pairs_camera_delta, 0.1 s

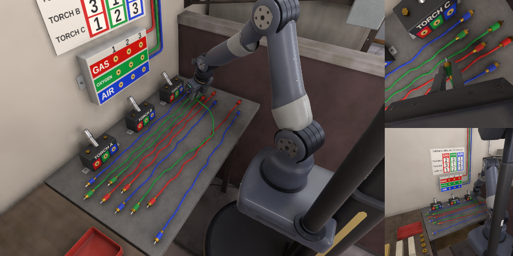R 6 -146 1126, -25 48 84, 76 -44 48, 15. Base. Camera 748, 3 -73 -69

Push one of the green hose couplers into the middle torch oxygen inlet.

position x=-44 y=+32 z=-32 rotation rx=-0.2 ry=-5.7 rz=-4.9 grip=-15 | base forward=+0 left=+0 turn_left=+0.0
